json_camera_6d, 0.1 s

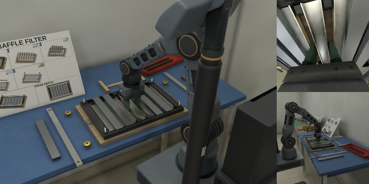R -28 54 1256, -1 84 55, 86 -27 43, 37. Base. Camera 766, 1 -83 -56
{"arm": {"position": [-0.028, 0.054, 1.256], "rotation": [-0.510, -0.472, 0.719, 0.860, -0.273, 0.431], "gripper": 0.037}, "base": [0.000, 0.000, 0.000]}

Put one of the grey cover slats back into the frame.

{"arm": {"position": [-0.028, 0.048, 1.253], "rotation": [-0.514, -0.470, 0.718, 0.858, -0.276, 0.434], "gripper": 0.044}, "base": [0.000, 0.000, 0.000]}
